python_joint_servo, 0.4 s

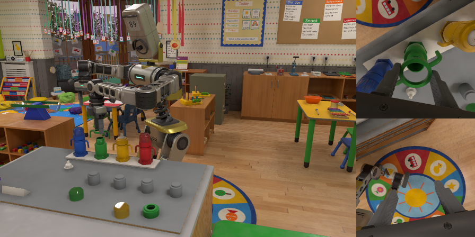R joints 97 57 -85 125 -81 96 39, 348 -200 222, 0 0 -100, 50 -86 0, 65. L joints 83 37 -82 110 -94 95 70, 403 119 159, 0 1 -100, 5 100 1, 52. Torso joints 420. Base. Camera 857 1361 571, -57 -77 -27, -80 59 0
right.servo_j([1.687, 0.993, -1.484, 2.190, -1.415, 1.680, 0.682])
right.gripper.move(0.065)
left.servo_j([1.443, 0.646, -1.437, 1.924, -1.649, 1.665, 1.214])
left.gripper.move(0.052)
torso.move(0.420)
base.move(0.000, 0.000, 0.000)

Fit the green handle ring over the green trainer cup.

left.servo_j([1.397, 0.648, -1.463, 1.921, -1.704, 1.622, 1.208])
left.gripper.move(0.048)
